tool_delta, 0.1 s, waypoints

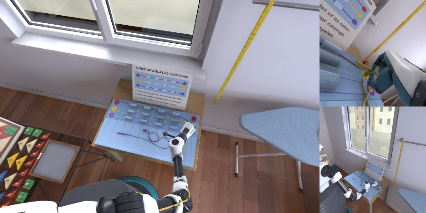R 206 1080 441, 44 78 44, 41 -61 68, 0, tips 18 35 107, 19 55 107, 7 46 62, -10 43 56, -22 42 51. Base. Camera 1118, -1 88 48, 100 1 0

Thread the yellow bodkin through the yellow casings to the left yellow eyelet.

R499500500510502499499t500504498i502494496m500499501r500500500l501499501 B500500500
